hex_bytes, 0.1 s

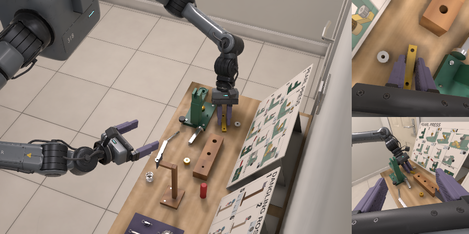R -98 1057 855, 77 21 61, 62 0 -78, 94. L 175 1296 1114, -1 87 -50, -100 0 2, 23. Base. Camera 2114, 0 75 66, 100 0 0

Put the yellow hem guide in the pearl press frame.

8008008008008008000007F87FA7A5800800800AEC800800800
